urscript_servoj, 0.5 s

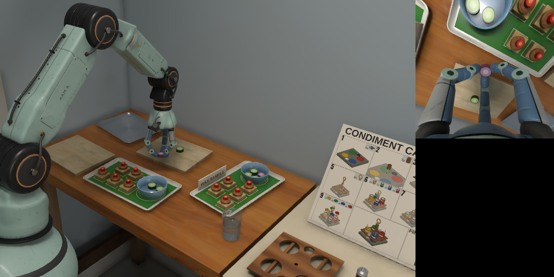R joints -1 30 95 -5 53 -83, 470 -4 879, -14 -7 -99, 4 100 -8, 19, tips 0 -17 146, 17 10 146, -14 8 146. Torso joints 236. Base. Camera -535 -900 1663, 72 51 -48, 59 -81 3
servoj([-0.0256, 0.5244, 1.6636, -0.0870, 0.9312, -1.4416])
rq_move(221)
set_thumb([0.000, -0.017, 0.146])
set_index([0.017, 0.010, 0.146])
set_middle([-0.014, 0.008, 0.146])
set_torso([0.236])
set_base([0.000, 0.000, 0.0000])

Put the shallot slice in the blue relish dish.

servoj([-0.0003, 0.4142, 1.9495, -0.3067, 0.9035, -1.5728])
rq_move(248)
set_thumb([0.000, -0.008, 0.143])
set_index([0.005, 0.003, 0.141])
set_middle([-0.003, 0.002, 0.141])
